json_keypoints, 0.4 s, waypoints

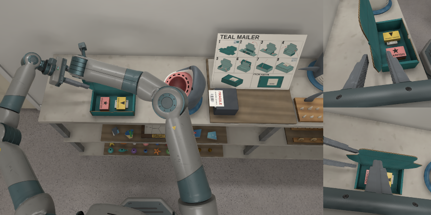R 716 172 252, 46 0 -89, 1 -100 0, 0. L 743 258 134, 0 -77 -64, -100 0 0, 44. Base. Camera 96 -105 1230, 42 0 -91, 0 -100 0
{"right": {"points": [660.1, 172.0, 357.9, 715.6, 182.0, 251.5, 715.7, 162.0, 251.6]}, "left": {"points": [743.0, 349.8, 211.0, 711.1, 257.7, 134.1, 775.5, 257.7, 134.3]}, "base": [0.0, 0.0, 0.000]}

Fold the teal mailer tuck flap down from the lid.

{"right": {"points": [705.1, 172.1, 333.8, 764.5, 182.8, 229.7, 764.7, 162.8, 229.6]}, "left": {"points": [737.4, 314.6, 210.4, 705.5, 222.2, 133.7, 769.9, 222.3, 133.9]}}
